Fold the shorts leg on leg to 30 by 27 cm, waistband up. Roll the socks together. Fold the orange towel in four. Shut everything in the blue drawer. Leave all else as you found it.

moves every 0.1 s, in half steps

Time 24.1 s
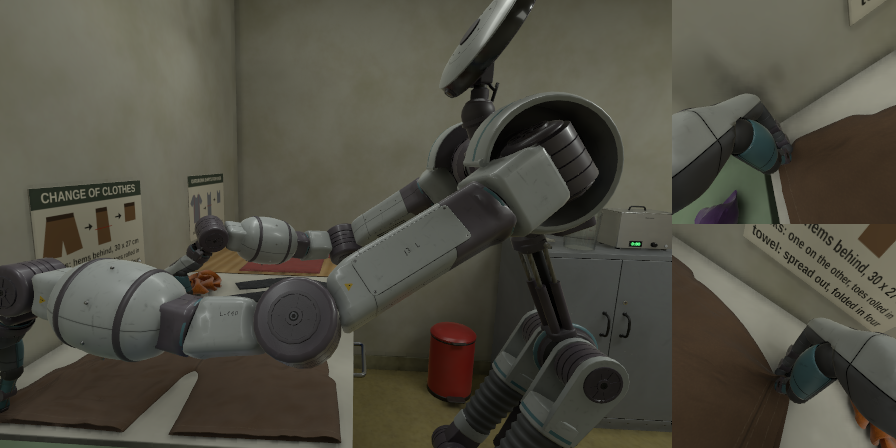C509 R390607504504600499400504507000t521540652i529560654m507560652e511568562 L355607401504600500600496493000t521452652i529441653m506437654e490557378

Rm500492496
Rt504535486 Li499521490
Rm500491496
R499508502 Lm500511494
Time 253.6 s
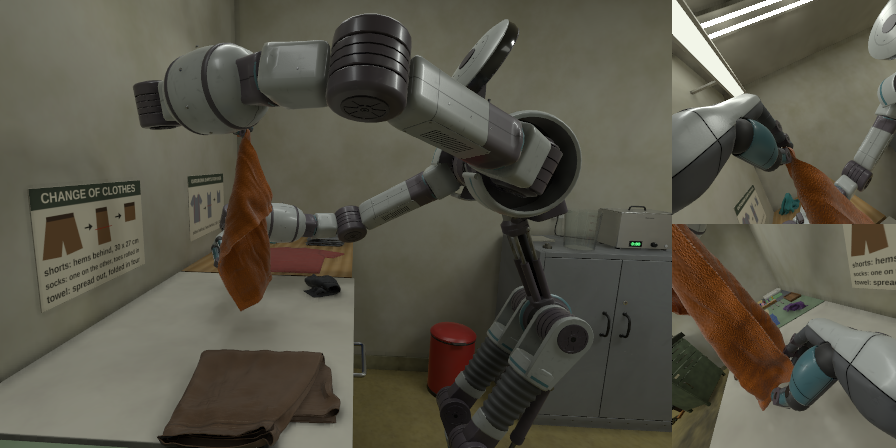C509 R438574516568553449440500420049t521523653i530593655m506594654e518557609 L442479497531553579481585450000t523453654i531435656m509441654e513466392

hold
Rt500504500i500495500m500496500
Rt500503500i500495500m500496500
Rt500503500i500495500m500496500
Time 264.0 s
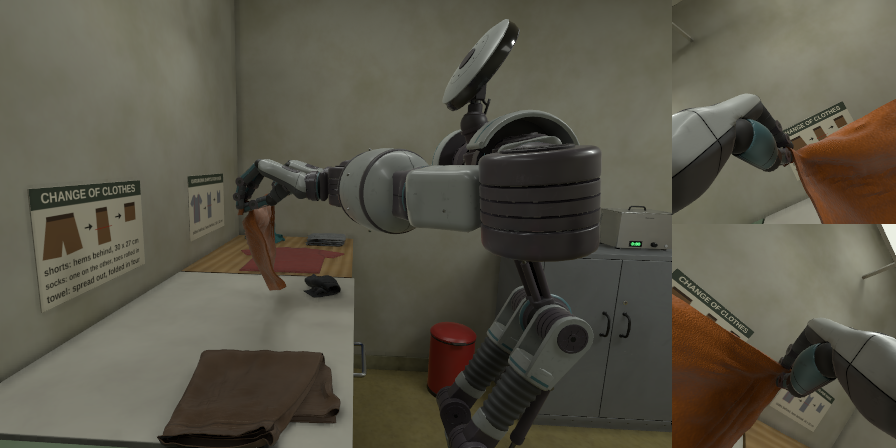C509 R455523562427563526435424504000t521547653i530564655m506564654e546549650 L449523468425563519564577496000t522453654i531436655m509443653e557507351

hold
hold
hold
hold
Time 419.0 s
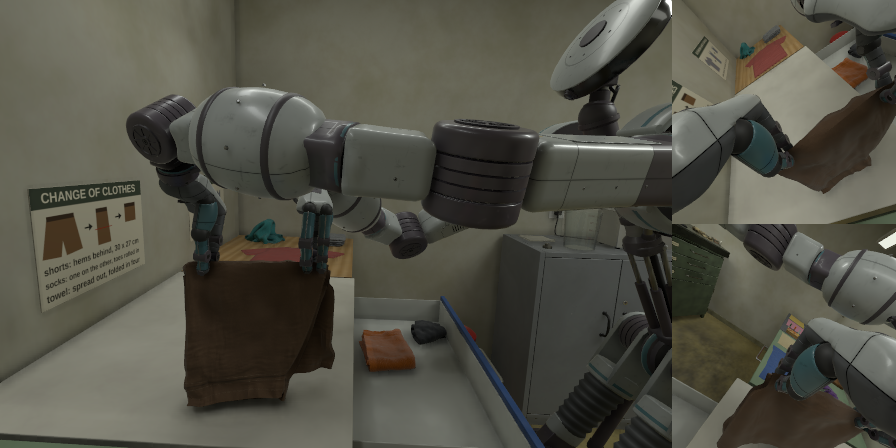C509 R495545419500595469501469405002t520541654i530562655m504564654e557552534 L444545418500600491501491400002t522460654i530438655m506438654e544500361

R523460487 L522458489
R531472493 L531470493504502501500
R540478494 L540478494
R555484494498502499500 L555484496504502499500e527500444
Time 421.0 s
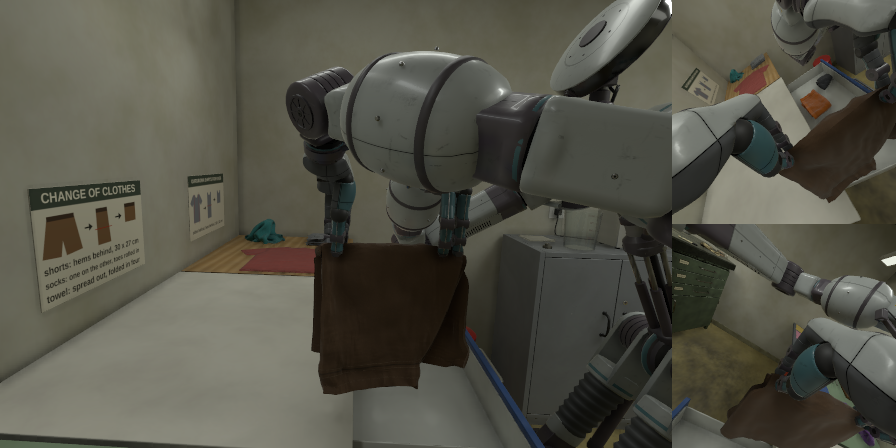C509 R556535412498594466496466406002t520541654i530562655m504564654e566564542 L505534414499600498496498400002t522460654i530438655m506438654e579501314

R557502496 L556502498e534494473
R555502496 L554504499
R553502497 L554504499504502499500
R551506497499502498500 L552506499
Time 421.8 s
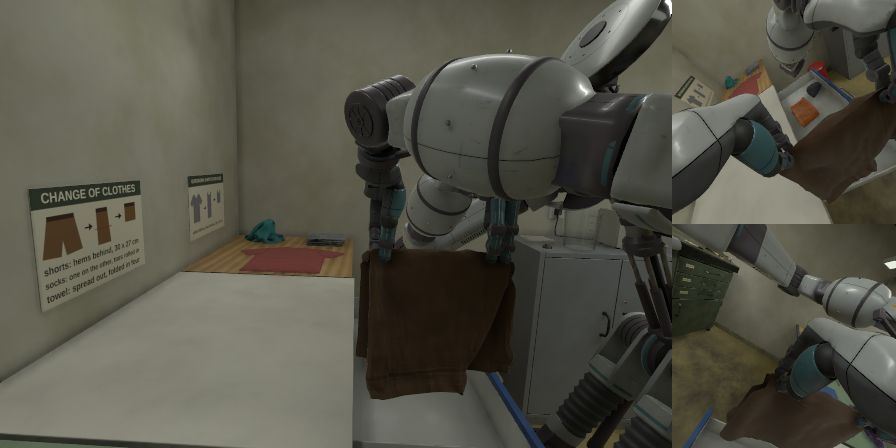C509 R577537411498594466494466406002t520541654i530562655m504564654e568568539 L525536414499600500494500400002t522460654i530437655m506438654e592501305

L513502500
R500500500
hold
hold
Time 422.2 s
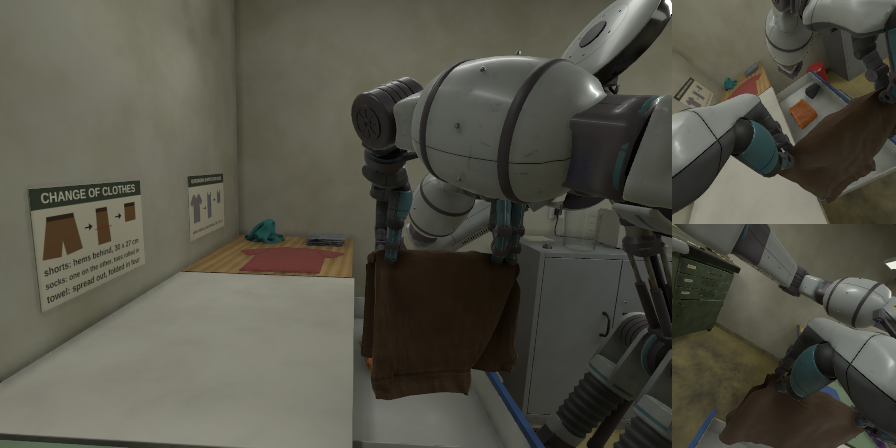C509 R578537411498594466494466406002t520541654i530562655m504564654e568569539 L527537414500600500494500400002t522460654i530437655m506438654e593501304

hold
hold
hold
hold
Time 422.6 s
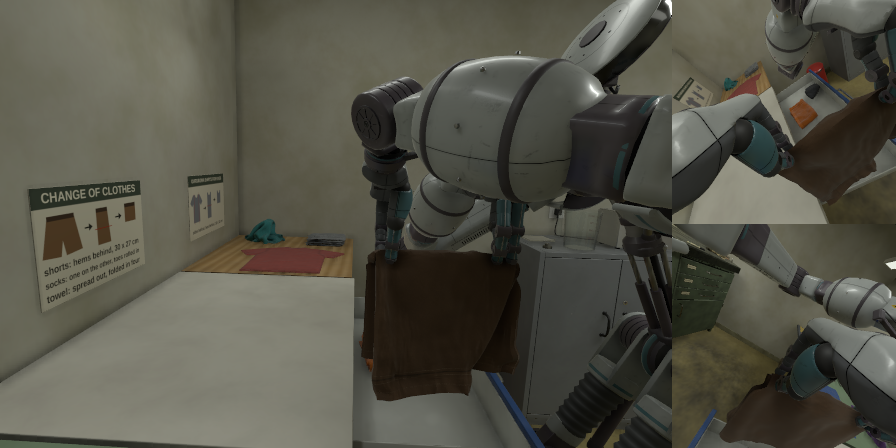C509 R578537411498594466494466406002t520541654i530562655m504564654e568569539 L527537414500600500494500400002t522460654i530437655m506438654e593501304

hold
hold
hold
hold
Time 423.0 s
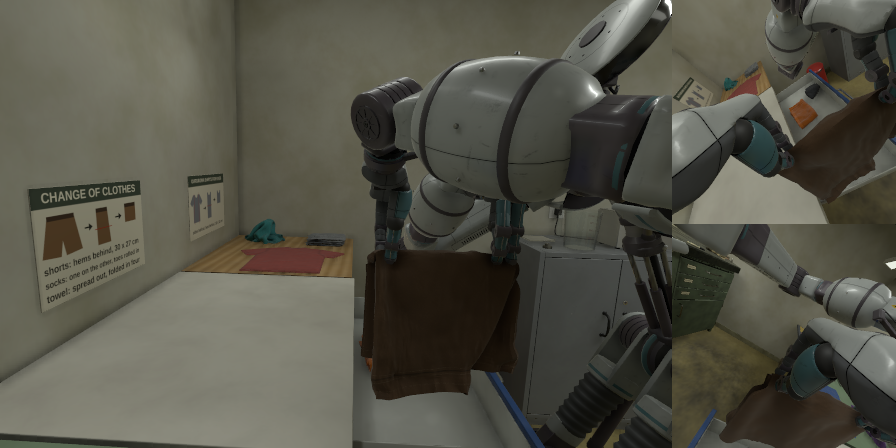C509 R578537411498594466494466406002t520541654i530562655m504564654e568569539 L527537414500600500494500400002t522460654i530437655m506438654e593501304

hold
hold
hold
hold
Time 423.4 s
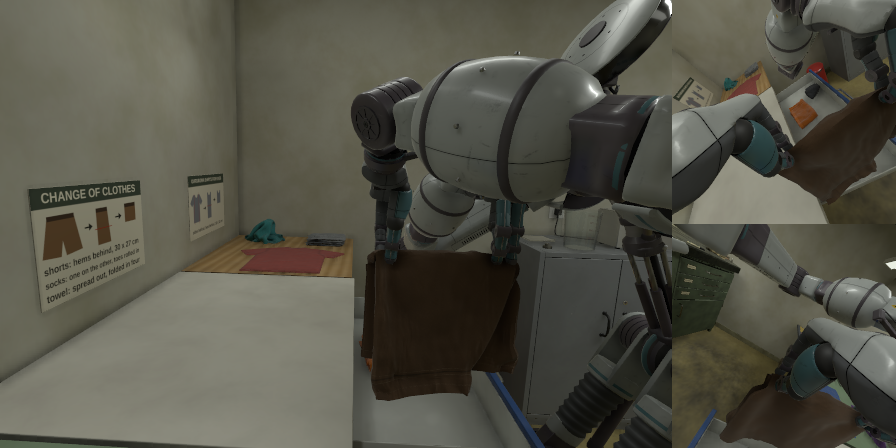C509 R578537411498594466494466406002t520541654i530562655m504564654e568569539 L527537414500600500494500400002t522460654i530437655m506438654e593501304

hold
R500516508 L500516508
R501532518 L499532519
R502544522 L501546525
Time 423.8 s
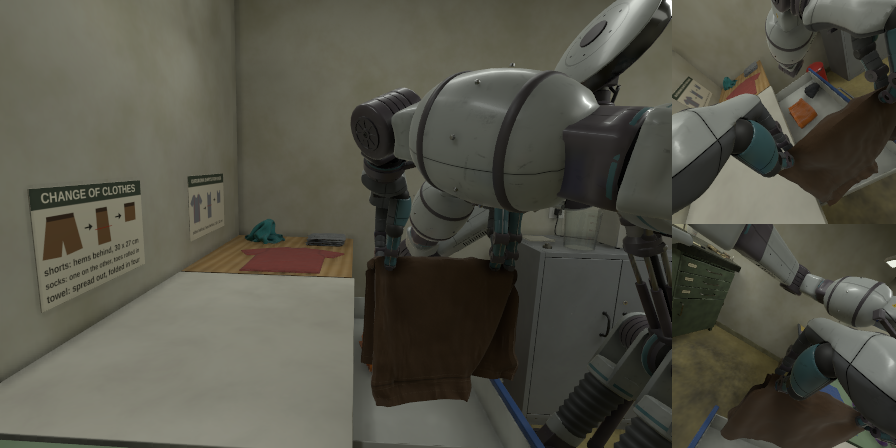C509 R578540412498594466494466406002t520541654i530562655m504564654e571571542 L527540415500600500494500400002t522460654i530437655m506438654e592503305

R502544522 L501544525500500500500
R501548518 L501548518
R502552514 L500550515e493510506
R501554510 L501552510500500500500
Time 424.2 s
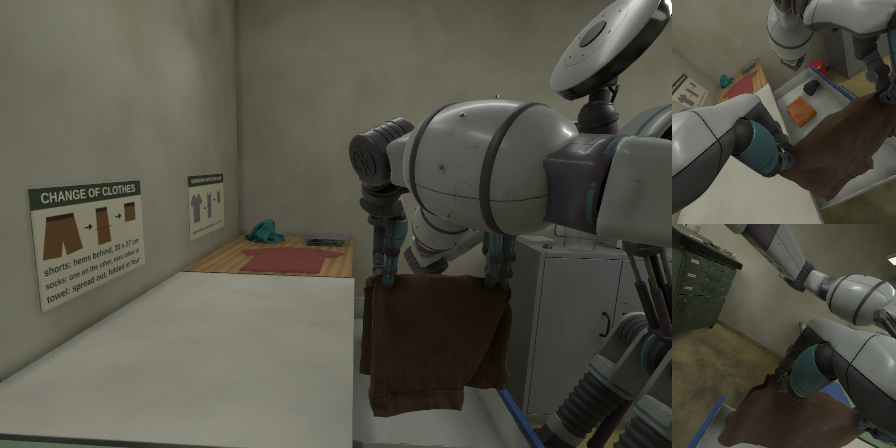C509 R578551416498594466494466406002t520541654i530562655m504564654e578576549 L527551420500600500494500400002t522460654i530437655m506438654e590506306

R500556508 L500556508
R500562506 L500562506
R501566504 L499566504498500501500
R501570502 L501572502
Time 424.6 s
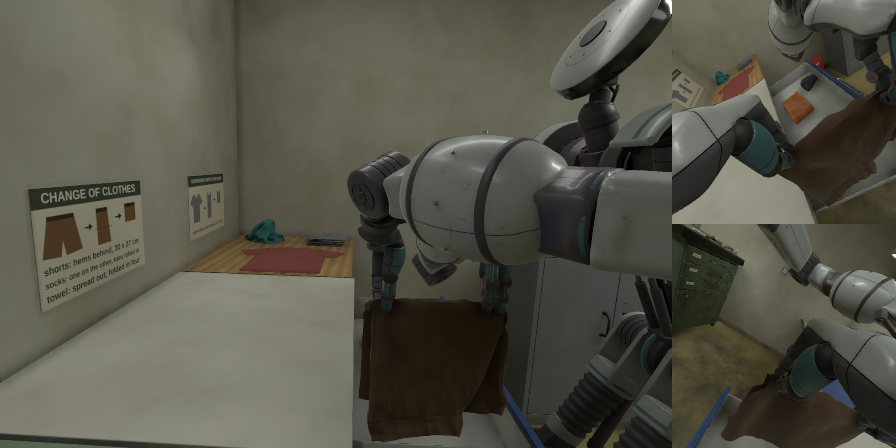C509 R578564418498594466494466406002t520541654i530562655m504564654e587581555 L527564421501600499494499400002t522460654i530437655m506438654e590509307

R501572502 L501572502
R501570502 L500570500
R501566504 L501564502498500501500e495516506
R501554510 L501554510496500501500e488512510
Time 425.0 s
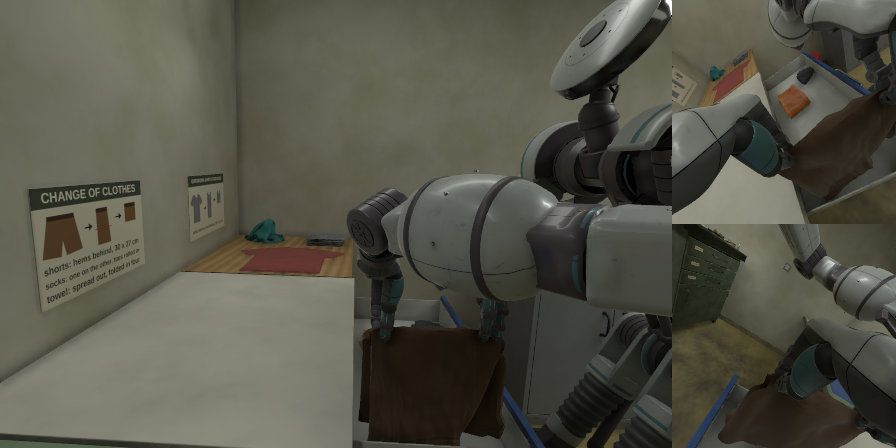C509 R579578418498594466494466406002t520541654i530562655m504564654e596586559 L528578421501600498494498400002t522460654i530437655m506438654e590514308

R501546518 L500544521496500501500e481512514
R502538529 L501538531496500501500
R502538535 L502536535494500502500
R501534539 L503534539494500502500
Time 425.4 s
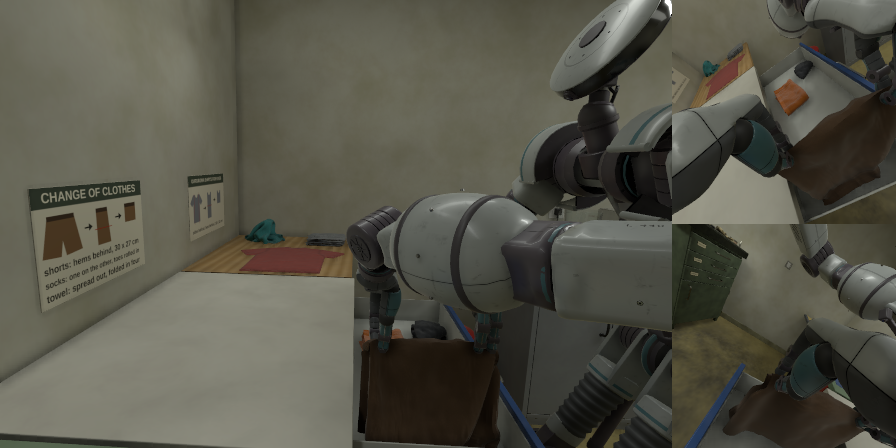C509 R579586424498594466494466406002t520541654i530562655m504564654e603588567 L528586427500600494494494400002t522460654i530438655m506438654e585517311

R501534539 L504532541494500502500
R504532541 L502532543494500502500
R504532543 L502530543494500502500
R503532545500502500500 L503532545494500502500
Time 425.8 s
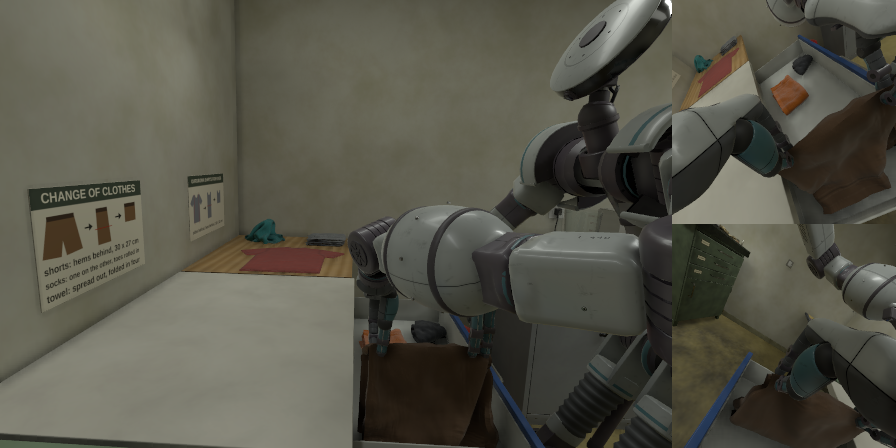C509 R579593432498594466494466406002t520541654i530562655m504564654e610586576 L528593435500600490494490401002t522460654i530438655m506438654e579521317

R502532548 L502532548494500502500
R504536547 L503536551494502502500
R502540549 L503540551494500500500e461516545
R503546553 L503544553494500500500
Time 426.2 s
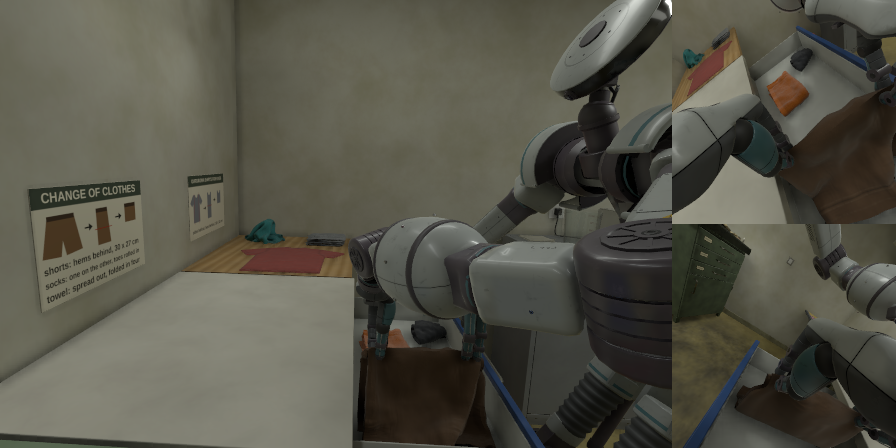C509 R580600442498594466494466406002t520541654i530562655m504564654e619582586 L529600445500599486494486401002t522460654i530438655m506438654e571525325

R504546555 L503544553494500502500
R504548555 L506548555494500502500
R503546551 L503546553494500502500
R502544549 L503544551494500502500
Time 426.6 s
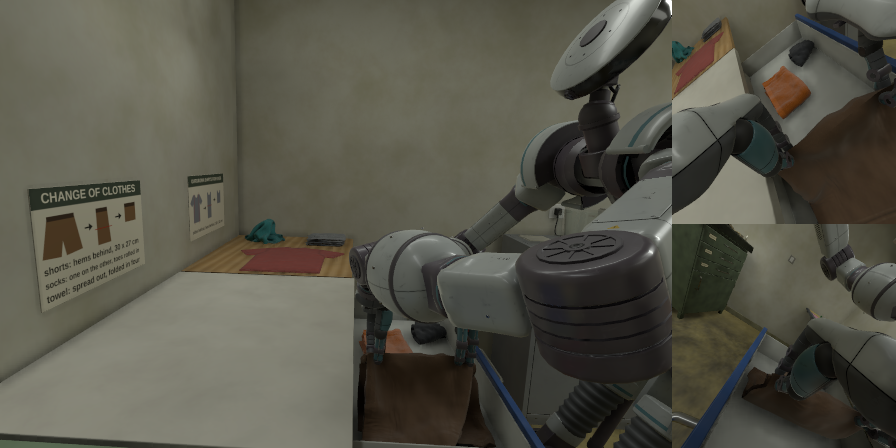C509 R581610453498594466494466406002t520541654i530562655m504564654e627576596 L530610456499598481494481402002t522460654i530438655m506438654e564530336

R504544547 L504544547494500502500e469520551
R502540543 L502542543494500502500
R501538539 L502538541
R503538537 L503536537498500501500
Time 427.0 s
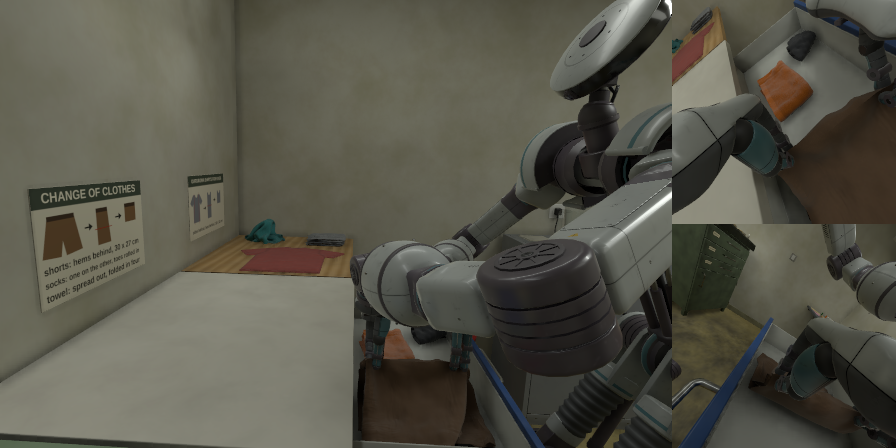C509 R581618461498594466494466406002t520541654i530562655m504564654e633572603 L530618464499598478494478403002t522460654i530438655m506438654e559534345

R502536535 L503536537498500501500
R502536535 L502534535496500501500
R501534533 L501534533
R503534532 L501534533498500501500
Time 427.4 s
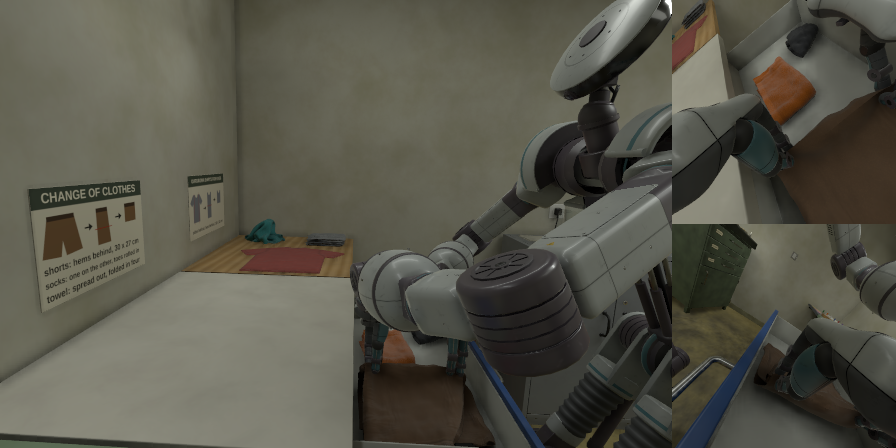C509 R582625468498594466494466406002t520541654i530562655m504564654e637568606 L530625471499597476494476403002t522460654i530438655m506438654e556539353

R502532529 L503534530498500501500e487514535
R502532527 L502530529496500501500
R502530527 L501528525
R501530525 L501528525496500501500
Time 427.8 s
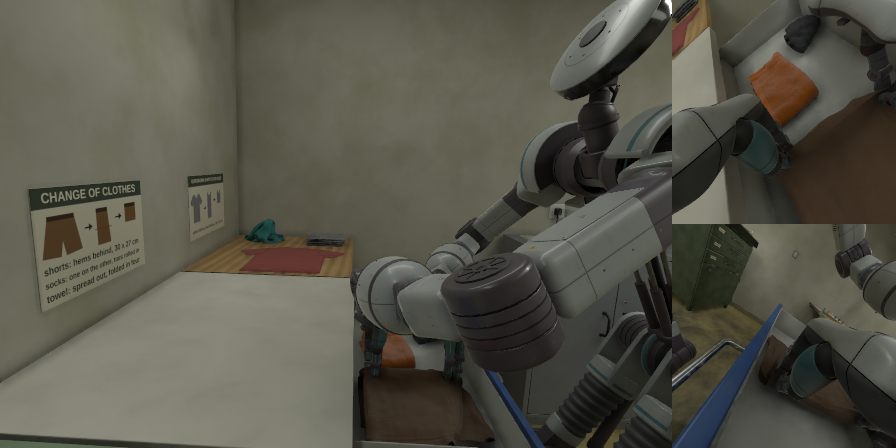C509 R582632474498594466494466406002t520541654i530562655m504564654e640566609 L531632476499596474494474404002t522460654i530438655m506438654e554542360

R502526520 L502528520
R500516513 L502516514
L501508504
R500500500
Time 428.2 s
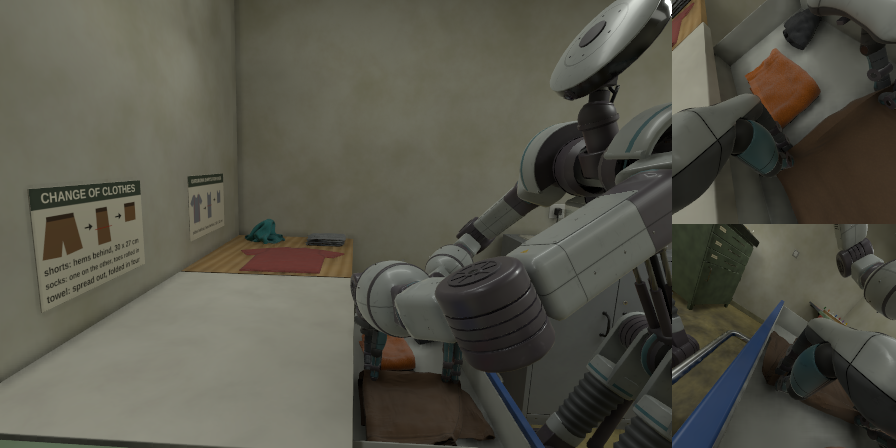C509 R582635476498594466494466406002t520541654i530562655m504564654e642566609 L531634479498596473494473404002t522460654i530438655m506438654e553544364

hold
hold
R500500500502500499500t505537485i499479490m503490494 Lt503464486i499522490m500509495
R500502500506500500500t503519493i500500499m502502498 L500500500502500499500t501481493i500502498m499496498
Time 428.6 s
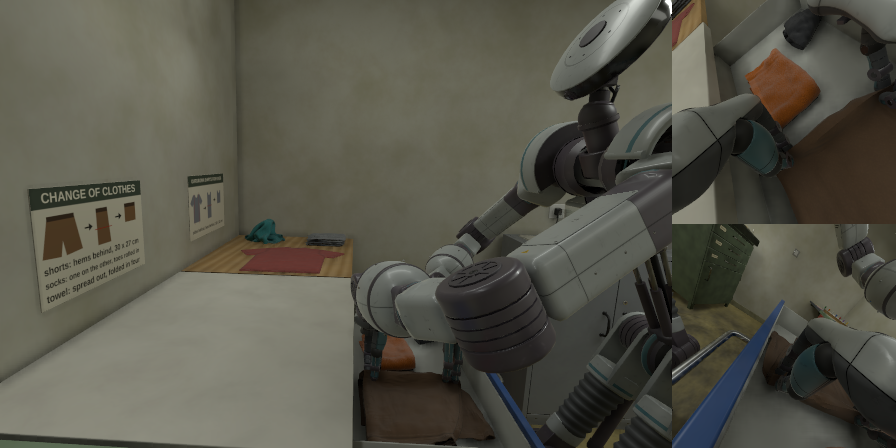C509 R582635476498594467494467406002t520541654i529562655m506565654e642566609 L531635479498596473494473404002t522460654i529437655m506438654e553544363

R499502498508500500500t502497499i500515501m501514500 L500502500504500499500t500502499i500485500m500486500
R501500498508500500500t501489500i501521501m500518500 L500502500506500500500t500510500i501479501m500480501
R502500499506500500500t501485500i500522499m500518500 L499500498506500500500t499514500i500477499m501481500
R502500499506500500500i500513498m500510500 L499500498i500487499m500488500
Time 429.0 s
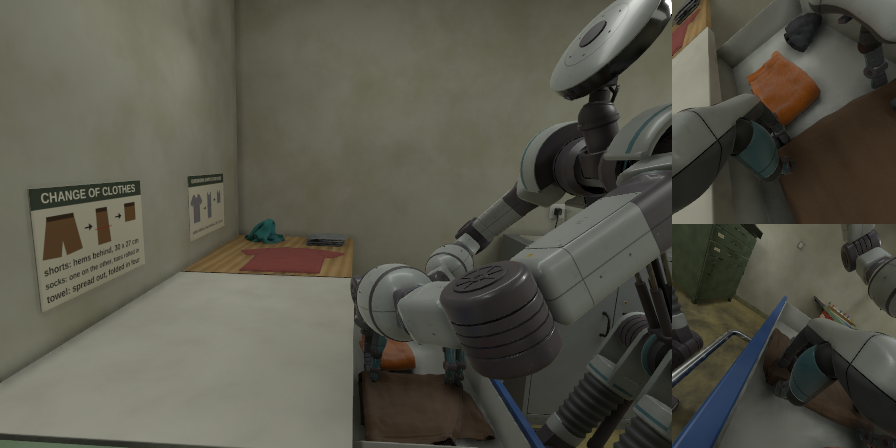C509 R582635476498596472494472404033t521531653i530585655m506585654e640566609 L531635479499597477494476403033t521469653i530414655m506416654e554545362

R502500499508500500500t500497500i500504499m500503500 L500500500504500499500t500503500i500497499m500496500
R499500498i500499500 L500502500506500500500i500502500
R500500500504500499500
Rt500501500
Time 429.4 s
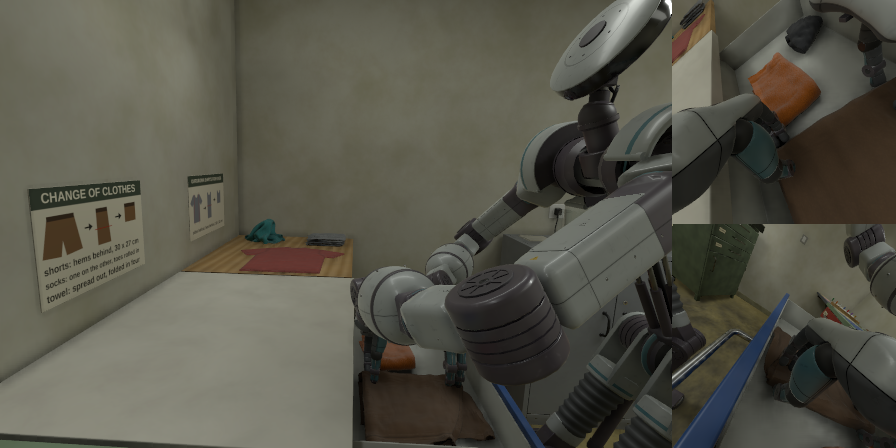C509 R582635476499597476494476403035t521530653i530586655m506586654e639567608 L531635479499598479494479402035t521470653i530414655m506414655e555546360

R500500500
hold
hold
hold
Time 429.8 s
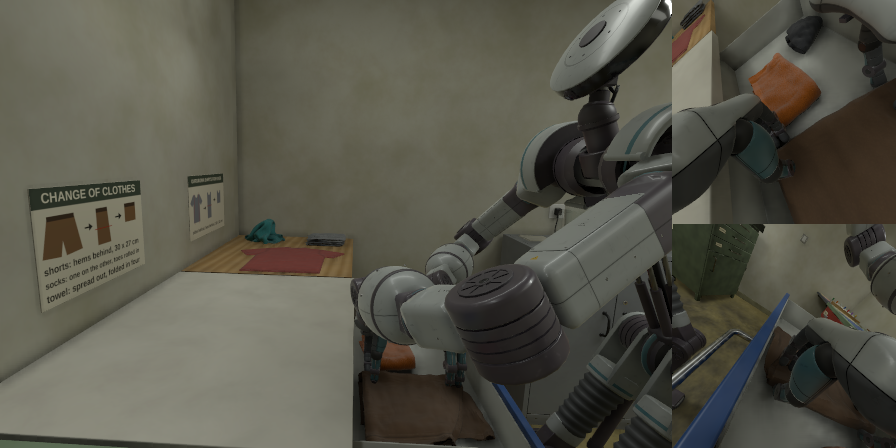C509 R582635476499597476494476403035t521530653i530586655m506585654e639567608 L531635479499598479494479402035t521470653i530414655m506415655e555546360

R500478500502500499500 L502480501504500499500
R500456500504500501500 L503460503508500498500
R499444502506500500500 L502444501510500499500e499476477
R501448502506500498500 L505444496508500500500
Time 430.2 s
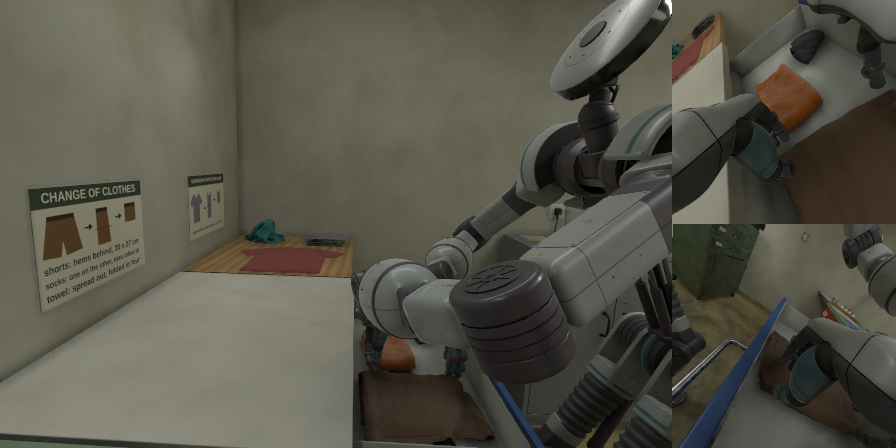C509 R582627476498598479494479403035t521530653i530586655m506585654e638565609 L532627479499599484494484401035t521470653i530414655m506415655e556544357

R501448504504502499500 L504436493508498500500
R500448508 L507432488508498498500
R502448514502502499500 L506426479508496500500
R501448518504502499500 L508420472508496500500e513462452
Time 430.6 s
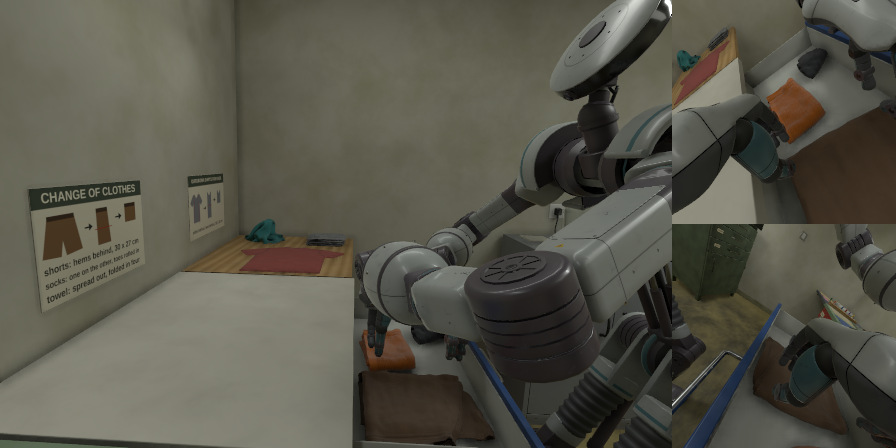C509 R582616478498598480492480402035t521530653i530586655m506585654e637561612 L533613477499599490496490401035t521470653i530414655m506415655e557539350

R502450520 L508416464508494500500e518456447
R501452523502502499500 L509418460506494498500
R502458522502502499500 L509422460506494498500
R503464524502504499500 L505428461506496498500
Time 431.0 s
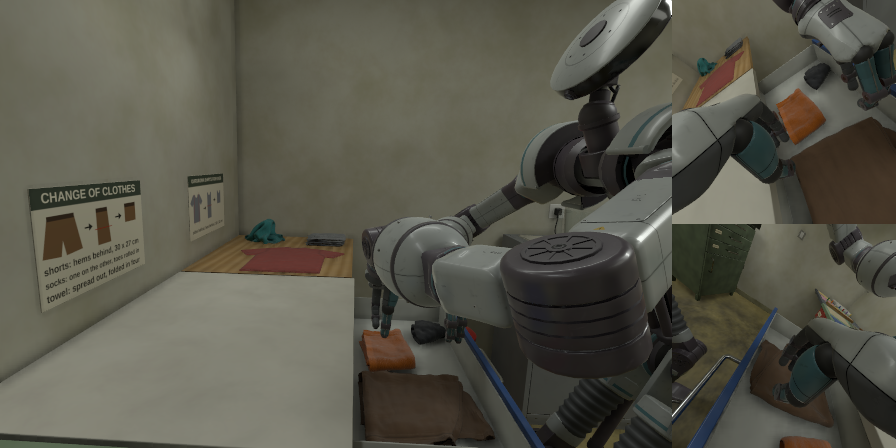C509 R583607483498598482491482402035t521530653i530586655m506585654e638554616 L535597469500600495500495400035t522470653i530415655m506415655e561531339

R503470524502504499500 L503434462506496498500
R502472522502506499500 L501440462504494499500e522464460
R502474522500506500500 L502442464502492499500
R503474524500506500500 L499442463
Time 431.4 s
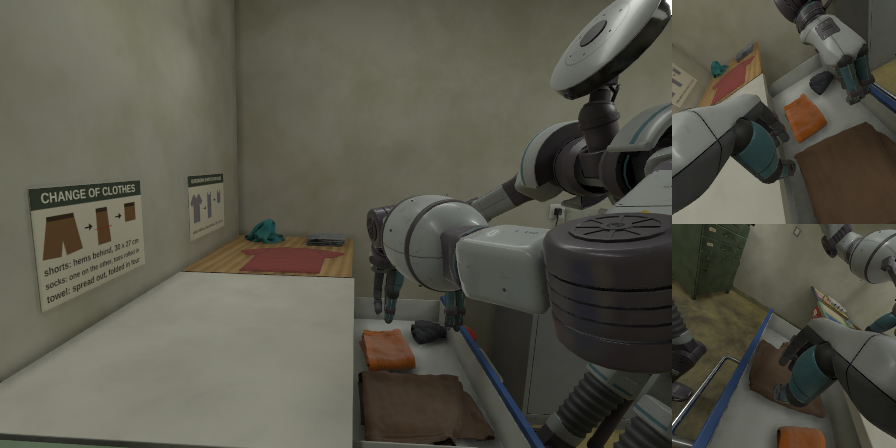C509 R583601488497598483487483402035t521530653i530586655m506585654e640547620 L535584462500600498504498400035t522470653i530415655m506415655e566524330

R507478523500506500500 L501446462499494498500
R507478523500506500500 L499446461502494499500
R507480523500506500500 L500450458502492499500
R507480525500508500500 L500452456502494499500
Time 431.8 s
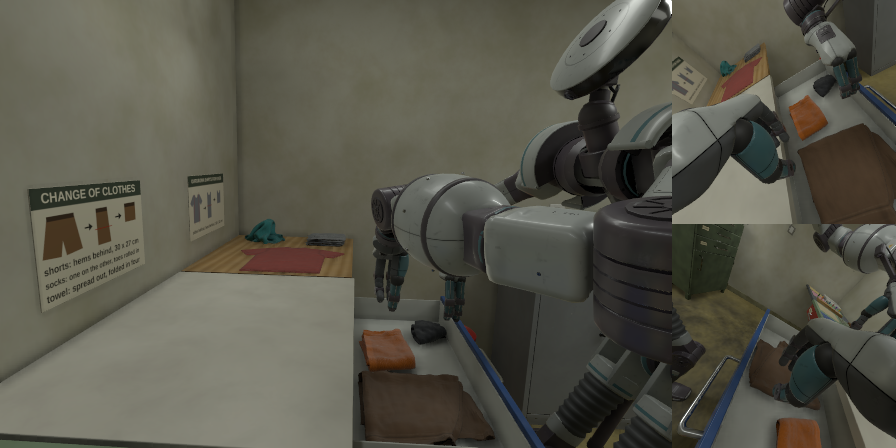C509 R584597492497598483483483403035t521530653i530586655m506585654e644540624 L535575455500600499508499400035t522470653i530415655m506415655e572519323

R509484524500508500500 L500454456500494500500
R510488526500506500500 L497458455500494500500e530470466
R508492527499506498500 L497460455502492499500
R507496525499506498500 L498464457502494499500
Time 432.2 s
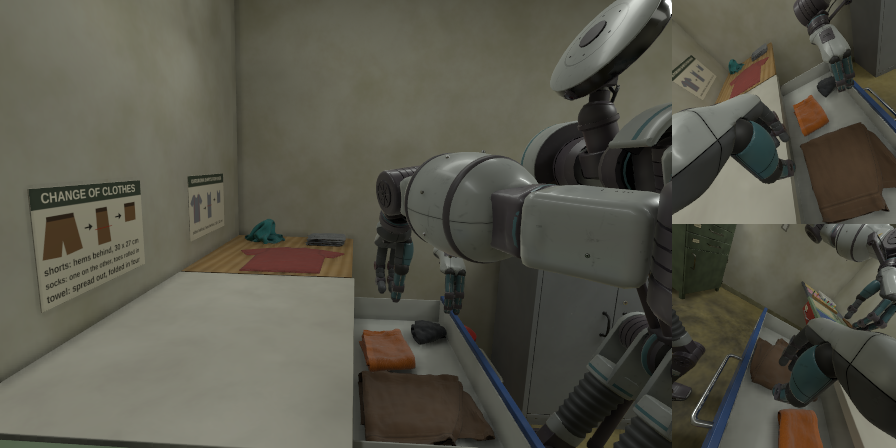C509 R586595498496598483478482404035t521530653i530586655m506585654e649531627 L535565445500600500513500401035t522470653i530415655m506415655e578514316

R505496515 L498478471
L498492488499498498500
hold
hold
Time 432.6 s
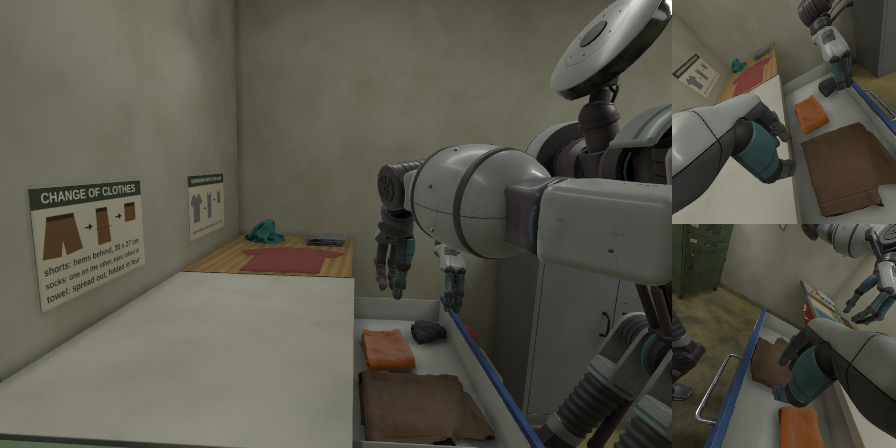C509 R587594499496598483477482404035t521530653i530586655m506585654e651528628 L535563442501600500514500401035t522470653i530415655m506415655e581512313

hold
R500500500
hold
L502500499
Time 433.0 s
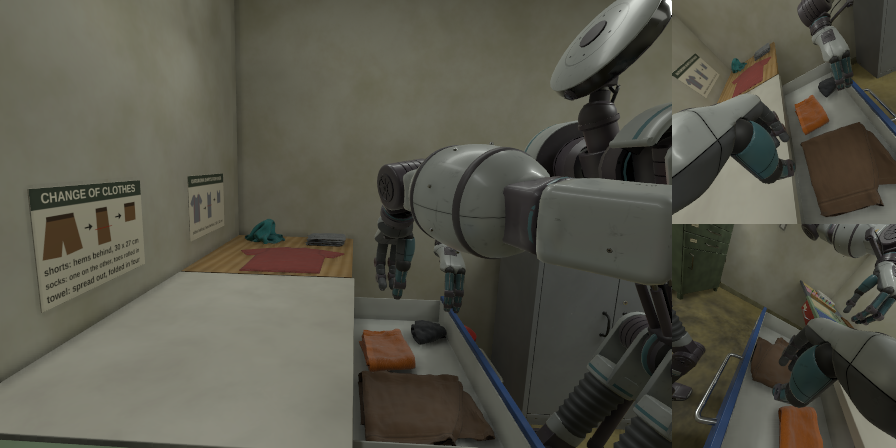C509 R587594499496598483477483404035t521530653i530586655m506585654e651528628 L535563442501600500514500401035t522470653i530415655m506415655e581512313

hold
hold
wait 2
Re506510498
Re513520496
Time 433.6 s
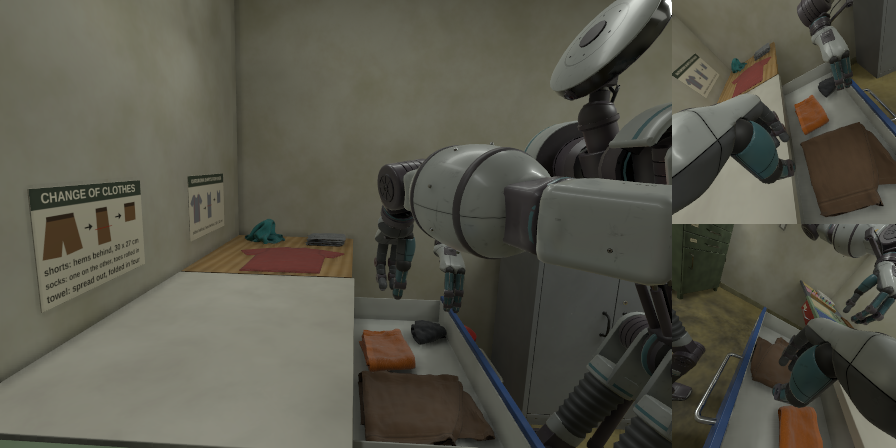C509 R587594499496598483477483404035t521530653i530586655m506585654e651529628 L535563442501600500514500401035t522470653i530415655m506415655e581512313

Re515526494
Re517528493 L500500500
Re516532491
Re518532490
